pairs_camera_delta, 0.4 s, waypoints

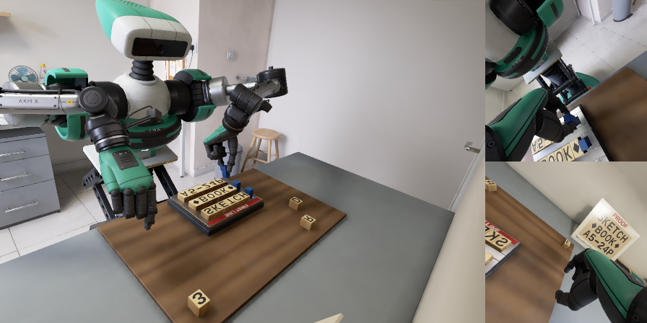R -199 106 526, -10 91 40, 71 35 -61, 24, tips 15 19 124, 15 74 125, 6 43 74, -10 41 66, -22 39 59. L -50 15 790, 4 96 28, 73 17 -66, 5, tips 16 -33 124, 16 -60 126, 7 -45 63, -10 -43 56, -22 -42 51. Base. Camera 429, 10 -91 -41

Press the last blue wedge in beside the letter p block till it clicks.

R: position x=+0 y=+0 z=+0 thumb thumb_x=+0 thumb_y=+0 thumb_z=+0 index index_x=-1 index_y=+0 index_z=+0 middle middle_x=+0 middle_y=+0 middle_z=+0 ring ring_x=+0 ring_y=+0 ring_z=+0 little little_x=+0 little_y=+0 little_z=+0 | L: position x=-3 y=+19 z=+6 rotation rx=+1.3 ry=+0.8 rz=+3.5 grip=-5 thumb thumb_x=+1 thumb_y=-17 thumb_z=-6 index index_x=+3 index_y=+17 index_z=-6 middle middle_x=+0 middle_y=+0 middle_z=+0 ring ring_x=+0 ring_y=+1 ring_z=+0 little little_x=+1 little_y=+1 little_z=+0 | base forward=+0 left=+0 turn_left=+0.0
